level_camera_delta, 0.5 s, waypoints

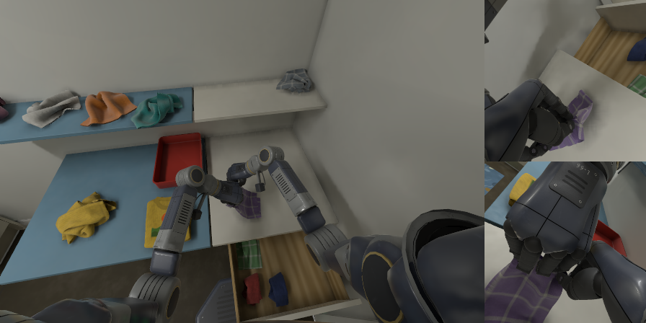R -25 673 388, -2 100 3, -99 -3 10, 0, tips 22 51 120, 22 62 127, 4 43 120, -12 48 121, -27 50 109. L -33 671 312, 7 98 17, -99 5 10, 0, tips 16 -37 123, 18 -51 126, 5 -45 125, -12 -47 122, -27 -49 109. Base. Head -10 52. Camera 1549, 0 79 61, 100 0 0

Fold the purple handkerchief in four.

R522466493501491501500t498526483i497472488m500500500r500500500l500500500 L529466493500494504500t502485494i502515494m500504497r500500500l500500500 B500500500
